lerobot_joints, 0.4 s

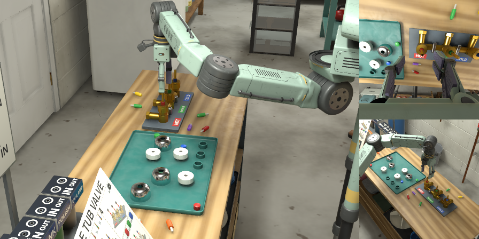R joints -42 103 78 90 -103 -101 117, 757 -44 163, 0 0 -100, 21 -98 0, 67. Torso joints 559. Camera 205 1430 869, 28 -84 -47, -95 -32 1
{"j1.pos": -41.9, "j2.pos": 103.4, "j3.pos": 78.1, "j4.pos": 90.1, "j5.pos": -103.5, "j6.pos": -101.5, "j7.pos": 117.1, "grip.pos": 56, "t1.pos": 559.0}

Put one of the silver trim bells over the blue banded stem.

{"j1.pos": -54.7, "j2.pos": 105.3, "j3.pos": 76.9, "j4.pos": 96.0, "j5.pos": -106.9, "j6.pos": -100.9, "j7.pos": 127.9, "grip.pos": 56, "t1.pos": 558.8}
